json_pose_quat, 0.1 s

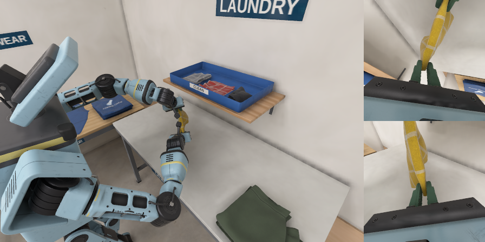R 602 -57 171, 69 58 -43, 70 -67 23, 12. L 636 19 293, 59 32 -74, -72 63 -30, 14. Base. Camera 113 -701 860, 48 64 -59, 77 -63 -6
{"right": {"position": [0.602, -0.057, 0.171], "rotation": [0.114, -0.752, -0.389, -0.520], "gripper": 0.012}, "left": {"position": [0.636, 0.019, 0.293], "rotation": [0.358, -0.431, 0.828, 0.008], "gripper": 0.014}, "base": [0.000, 0.000, 0.000]}

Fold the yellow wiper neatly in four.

{"right": {"position": [0.613, -0.061, 0.146], "rotation": [0.113, -0.762, -0.377, -0.515], "gripper": 0.006}, "left": {"position": [0.649, 0.014, 0.267], "rotation": [0.351, -0.419, 0.837, 0.009], "gripper": 0.007}}
